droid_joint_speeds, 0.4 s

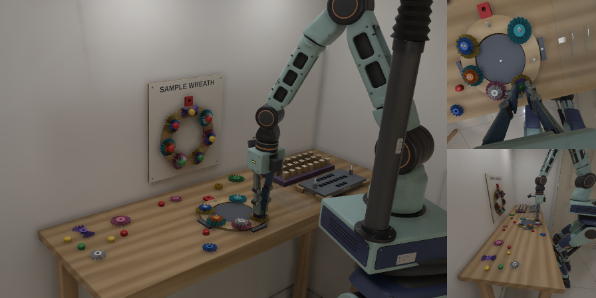R joints -28 26 10 130 -11 24 26, 326 220 830, 2 1 -100, 36 -93 0, 18. Torso joints 328. Base. Camera -856 788 1490, 88 -33 -35, -33 -94 5

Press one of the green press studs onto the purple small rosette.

[-0.02, 0.06, -0.03, 0.00, -0.02, -0.07, 0.02, 1.00, -0.002, 0.000, 0.000, 0.000]
